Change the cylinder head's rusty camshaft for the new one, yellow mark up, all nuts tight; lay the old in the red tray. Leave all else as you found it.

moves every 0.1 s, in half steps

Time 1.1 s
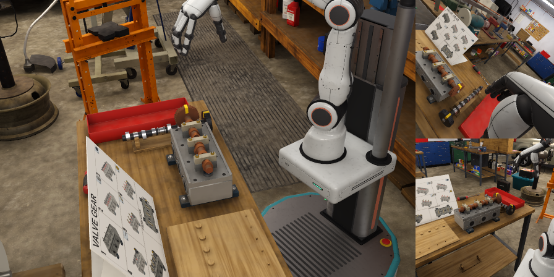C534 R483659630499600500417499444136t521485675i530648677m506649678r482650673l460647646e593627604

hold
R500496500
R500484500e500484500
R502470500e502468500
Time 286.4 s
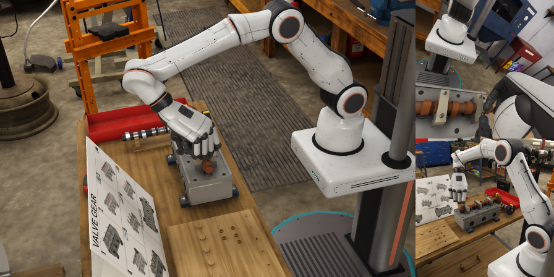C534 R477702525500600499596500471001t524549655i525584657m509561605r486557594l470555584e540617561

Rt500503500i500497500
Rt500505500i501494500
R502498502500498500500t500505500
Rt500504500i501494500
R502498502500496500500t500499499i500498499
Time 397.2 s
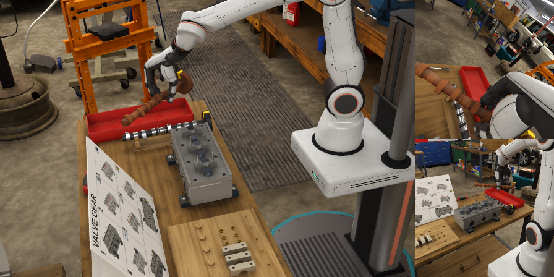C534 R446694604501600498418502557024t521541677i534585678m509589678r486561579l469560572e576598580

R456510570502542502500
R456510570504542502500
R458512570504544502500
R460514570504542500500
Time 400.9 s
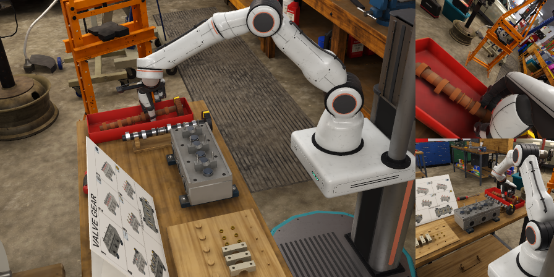C534 R429731635508600503470500595024t521541677i534585678m509589678r486561579l469560572e531623589

R502498498
R502500498
R502504498
R502488498
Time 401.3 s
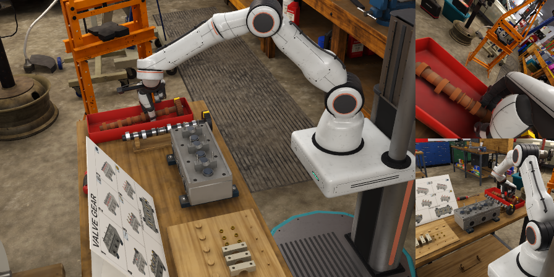C534 R429732635508600503470500595023t521542676i534584678m509588678r486561579l469560572e531623589

hold
hold
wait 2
R502488500
R504496500t502521494i498491497m500491496
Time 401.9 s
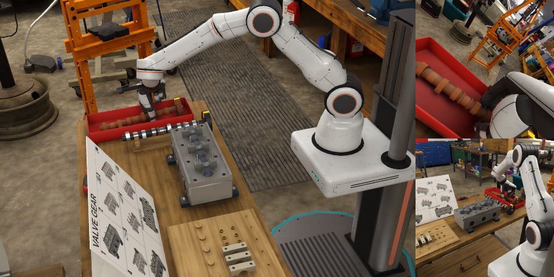C534 R429732635508600503470500595023t521542676i534584678m509588678r486561579l469560572e531623589

Rt501507498i499497499m500497499
Rt500499500i500501500m500501500
R502492500t500499500i500501500m500501500
Rt500499500i500502500m500502500
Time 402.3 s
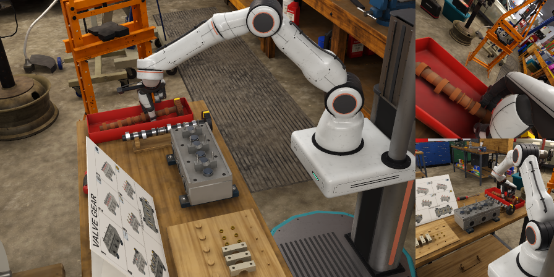C534 R429731635508600503470500595028t521538677i534586678m509590678r486561579l469560572e531623589

R504494498t500499500i500502500m500502500
Rt500496500i500507500m500506500r500499502l500499502
R502498500t500490499i500516499m500511499r500496504l500500504
R502496500t500492500i500514500m500509500r500497509l500498505
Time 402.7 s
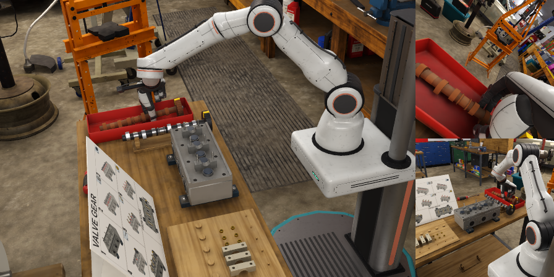C534 R429730635508600503470500595039t521534677i534594678m509596678r486559581l469559574e531622589

R502490500498500500500t500497500i500508500r500499506l501497508
R502480500r500500504l501498505
R502456500r500500503
R504432498r500500503l500500502
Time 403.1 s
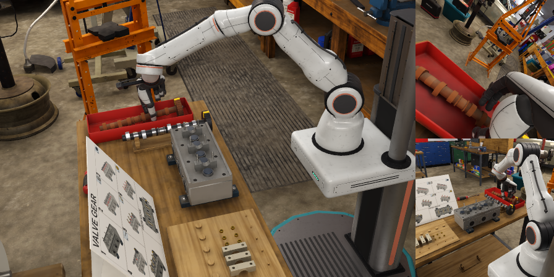C534 R429728635508600502470501595049t521531677i534602678m509601678r486558588l469557581e533621589

R510412492500500504500r500500503l500500502
R520406480500500504500r500500503
R544428456502500504500r500500503l501499502
R566462432506500502500r500500503
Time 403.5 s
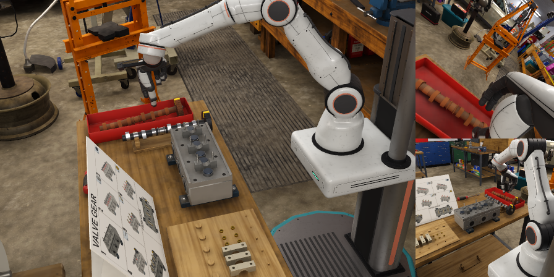C534 R433708630505600503469499595048t521531677i534602678m509601678r486557592l469556583e543612585

R578484418508500502500
R578490418508500502500
R576496422506500500500
R570502428504500500500
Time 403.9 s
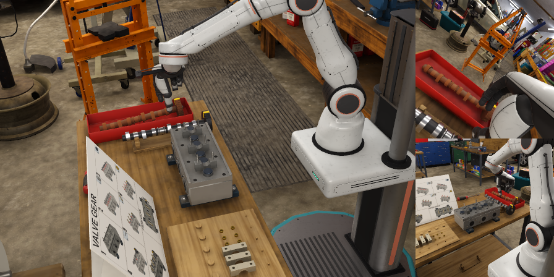C534 R449706613501600509469492595048t521531677i534602678m509601678r486557594l470556584e558604578

R552514448
R530526470502500498500
R514522488
hold
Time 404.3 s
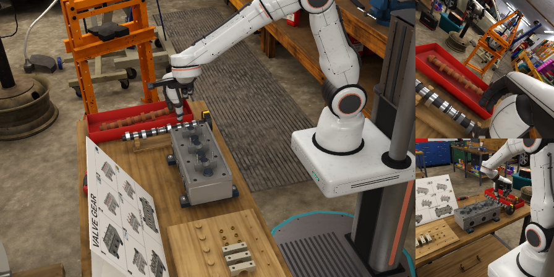C534 R457709605501599512469489595048t521531677i534602678m509601678r486557594l470556584e563602576

R502500500
hold
hold
hold
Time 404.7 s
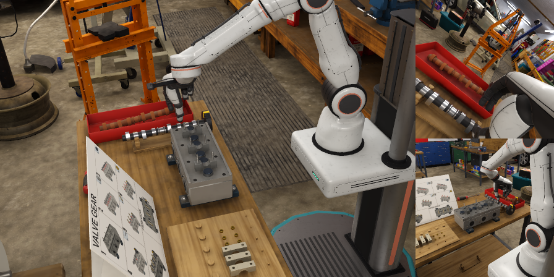C534 R457710605502599511469490595048t521531677i534602678m509601678r486557594l470556584e563602576

R500516500
R498534500
R498544500
R500546500
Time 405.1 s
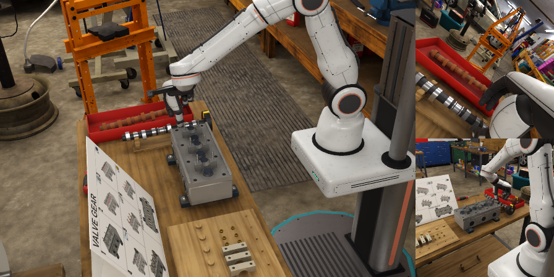C534 R456717605502599511470490595048t521531677i534602678m509601678r486557594l470556584e559604576

R502548500
R502546500
R502536500
R502526500
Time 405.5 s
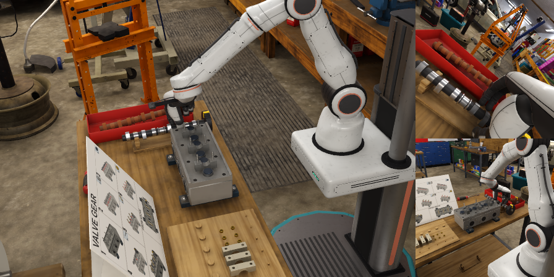C534 R456727605502599511469490595048t521531677i534602678m509601678r486557594l470556584e554606576

R502512500
hold
hold
R502498498t500503500i500497500m500497500
R502500496t500506500i500495500m500495500
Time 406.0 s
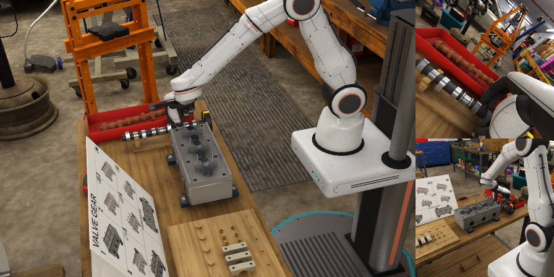C534 R456728605502599511469490595048t521532677i534601678m509601678r486557594l470556584e553606575

Ri500495500m500495500
Rt500505500i500495500m500495500
Rt500504500i500495500m500495500
R502498500t500504500i500495500m500495500
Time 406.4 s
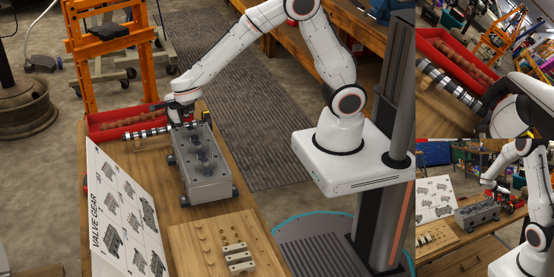C534 R456728605502599511469490595034t521538677i534595678m509594678r486557594l470556584e553606575

Rt500505500i500495500m500495500
R502496500t500505500i500495500m500495500
R502490500t500505500i500495500m500499500
R502486500t500499500i500495500
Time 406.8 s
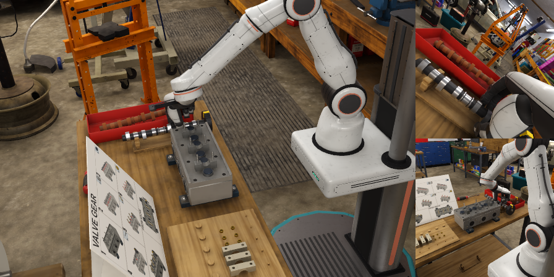C534 R456727604502599511469490595027t521541677i534588678m509591679r486557594l470556584e553606575

R502482500i500498500
R502480500t501513497i499495498m499491497r500500498l500500499
R502482500t502525493i498491496m499487495r500500496l501500496
R502486500t503531490i497486495m499484494r500500496
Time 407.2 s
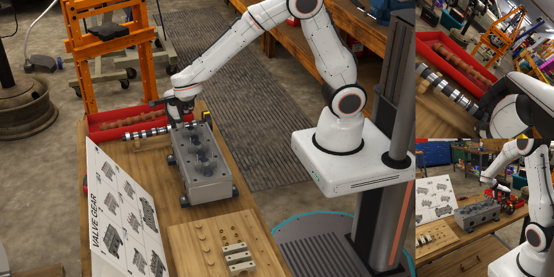C534 R456724605502599511470490595024t522543677i534588678m509590679r486557592l470556583e555605575

R500486500r500500496l501501496
R500484500t502526491i498486496r500500496l501501496
Rr500500496
R502500500t501516495i499492497r500501496l500501497
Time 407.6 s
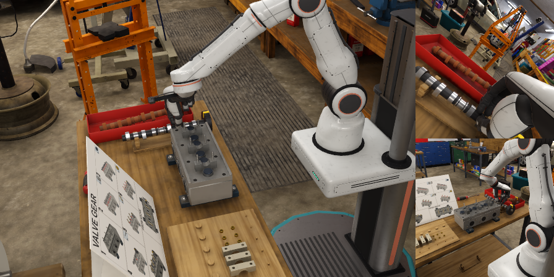C534 R456721604501599511470490595005t522556673i533580676m508586677r486557587l470557578e557604576

Rt501508498i499498499m500492497r500501496l500501497
Rt501503500i500501500m500495498
R502500500500500500500t500498501i500503501m500497499r499502498
Rt500494502i501505502m500499500r499501501l500500502
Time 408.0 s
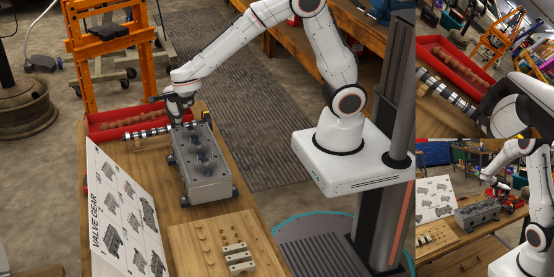C534 R456720604501599511470490595005t522556674i532580676m509585677r486558583l470558575e557604575

Rt500497501i501502501m500498499r499500503l500499503
Rt500498501r500500504l500499504
R502498500i500499500r500500503
Rm500498500r500500502
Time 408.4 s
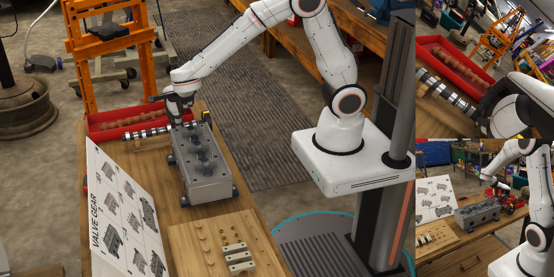C534 R456720604501599511470490595009t522553675i533582677m509584677r486558587l469557579e557604576

Rl501500501
hold
Rr500500501
Rt500498501i500502501m500501500l500500501
Rt500490501i501509501m500508500r500500503l500500502
Rt500482501i501516501m500512500l500500502
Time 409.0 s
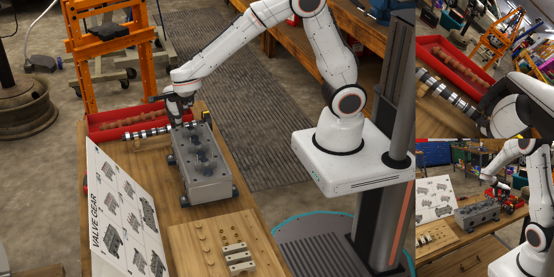C534 R456720604501599511470490595019t522547676i534587678m509588677r486558590l469557581e557604575

Rt500481501i500516500m500516501r500500503l500500502
Rr500500503l500500502
hold
Rr500499502l501499501
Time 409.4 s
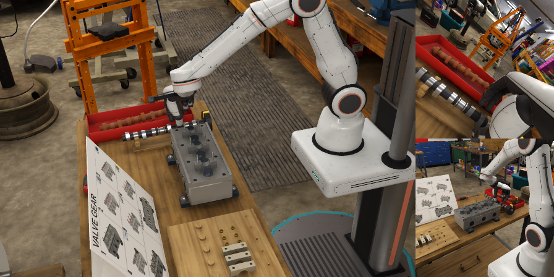C534 R456720604501599511470490595048t521531677i533601678m509601678r486558593l469556584e557604575

Rl501499501
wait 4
R502506502
R502518502
R502524500
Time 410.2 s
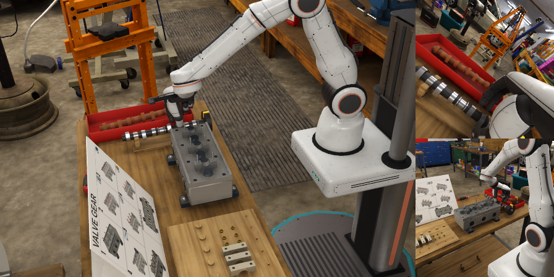C534 R456722605501599511470490595048t521531677i533601678m509602678r486557594l470556584e556605575

R502520500
R502518500
R502518502498500500500
R502514500
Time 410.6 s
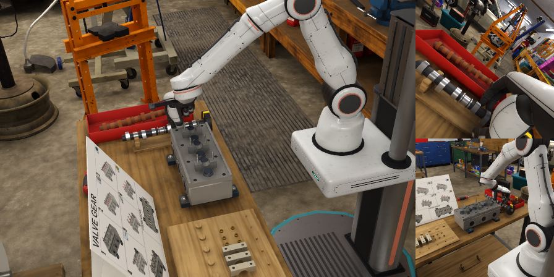C534 R456727604501599511470490595048t521531677i533601678m509602678r486557594l470555584e554606575

R502504500500500500500
R502498500
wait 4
R502500502
hold
hold
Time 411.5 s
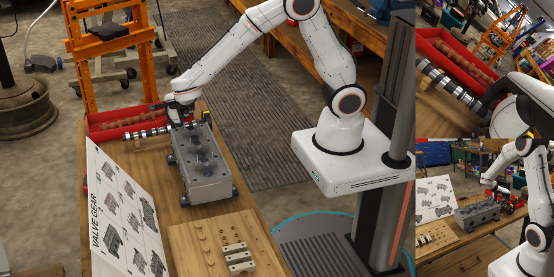C534 R456728605502599511470490595048t521531677i533601678m509602678r486557594l470556584e553606575

Rt500501500m500499500
Rt500506500i500496500m500495500
hold
Rt500505500i500496500m500495500
Rt500505500i500496500m500495500
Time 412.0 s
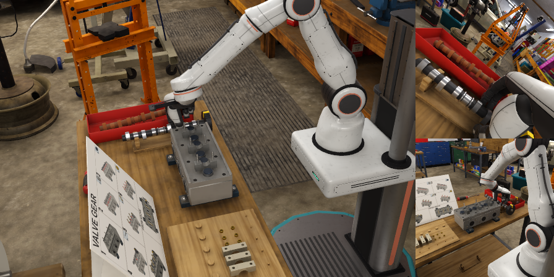C534 R456728605502599511470490595038t522537677i533597678m509596678r486557594l470556584e553606575

Ri500496500m500495500
Rt500504500i500496500m500495500
Rt500505500i500496500m500495500
Ri500496500m500495500
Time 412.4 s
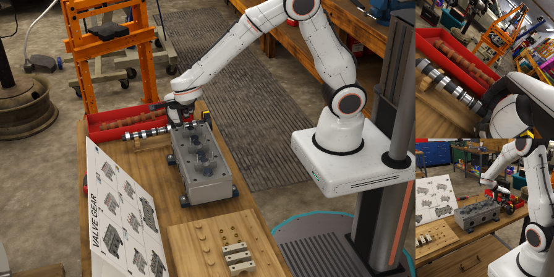C534 R456728605502599511470490595028t522541677i533592678m509590678r486557594l470556584e553606575

Rt499500500i500496500m500494500
Ri500496500m500500499
Ri500496500
Ri500496500
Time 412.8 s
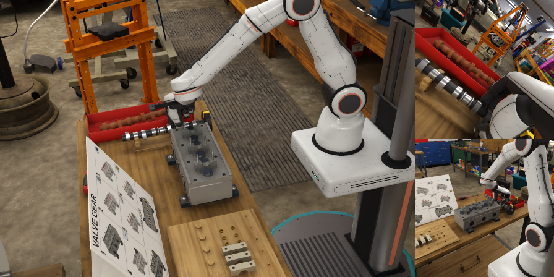C534 R456728605502599511470490595026t521540677i533587678m509590678r486557594l470556584e553606575

Ri500496500
Ri500495500
Rt501509498i500498499m500497499r500500499
Rt502519495i499494497m500492497r500500496l500501497
Rt503529491i498489495m500488495l501501496
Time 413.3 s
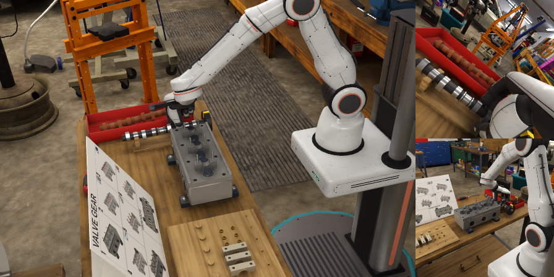C534 R456728605502599510470491595023t522542677i534585678m509589678r486557593l470556584e553606575

Ri498488496m500488495r500500496
Ri498488496m499488495r500500496l501501496
Rt502525492r500500496
Rr500501496l500501497
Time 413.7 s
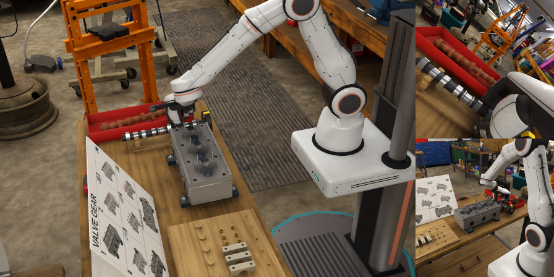C534 R456729605502599510470491595019t522545676i533583677m509587677r486557588l470557579e553606575

Rm500490496r500501496l500501497
hold
Rr500501496l500501497
hold
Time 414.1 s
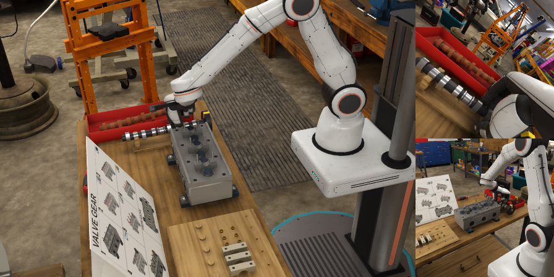C534 R456729605502599510470491595018t522545676i533583677m509587677r486558583l470558575e553606575

Rr499501497l500501497
hold
R500488500t501526492r499502498
R500484500
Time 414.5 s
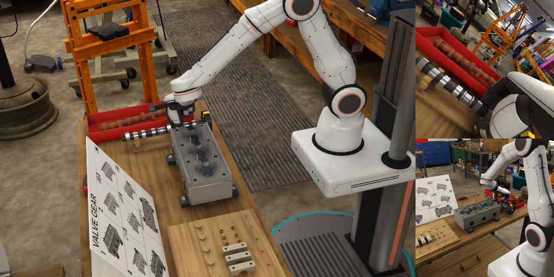C534 R456729605502599510470491595018t522545676i534583677m509587677r486560580l469559572e553606575

R500480500
R502474500
R502472500
R500472500
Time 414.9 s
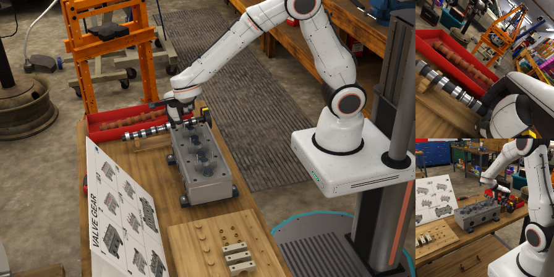C534 R456726605502599510470491595018t522546676i534583677m509587677r485560580l469559572e554606575

R500464498
R500464498
R502472498
hold
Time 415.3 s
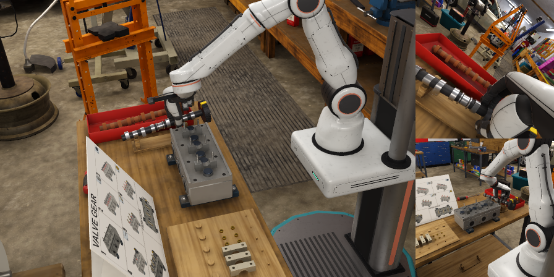C534 R456722605502599510470491595017t520547676i534583677m509587677r485560580l469559572e556605576

R502490500
hold
hold
R502480500
R502468500500500502500
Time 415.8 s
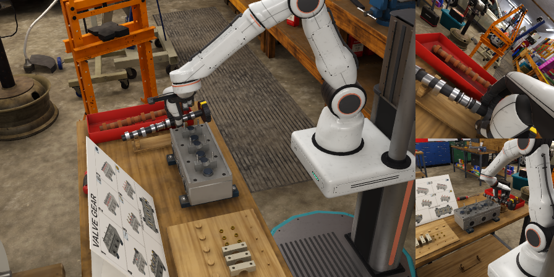C534 R456722605502599510470491595016t520547676i534583677m509587677r485560580l469559572e557605576

R502446502500498506500
R504428504498494506500
R510418506498484508500t504523492i498488496r500501499
R514416510498472508500
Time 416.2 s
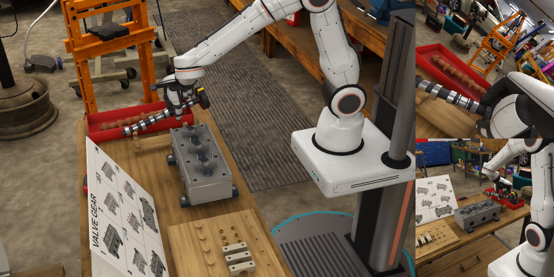C534 R456710605497600509464490593014t520548676i534584677m509585677r486560580l469559572e566601577

R520426502498464506500
R522440484498460504500
R524452466498456502500
R524456458498456502500
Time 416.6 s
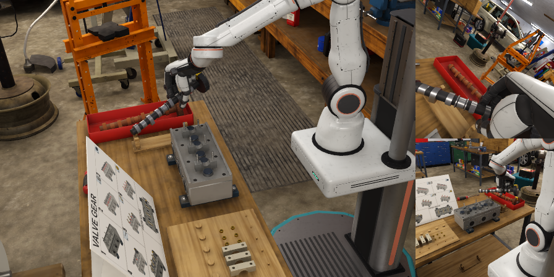C534 R461698602493600506438490578014t520549676i534584678m509584676r486561579l469559572e585597579

R524458456500458502500
R524460454500458502500
R524460454498458502500
R524458454496456500500
